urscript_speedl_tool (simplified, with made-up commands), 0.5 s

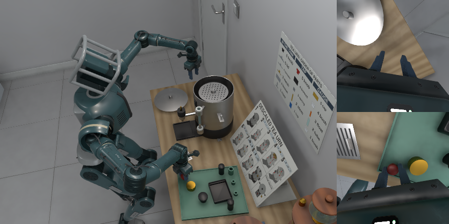R -84 1401 905, 1 100 0, 64 -1 -77, 28. L 10 1300 1563, 1 100 0, 67 -1 74, 44. Base. Camera 1432, -8 71 69, 99 11 0

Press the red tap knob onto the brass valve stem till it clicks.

right: speedl(in_tool([0.003, -0.001, -0.028, 0.00, 0.00, 0.00]), a=5)
right: rq_move(220)
left: speedl(in_tool([0.000, 0.000, 0.000, 0.00, 0.00, 0.00]), a=5)
left: rq_move(152)
set_base([0.000, 0.000, 0.000])
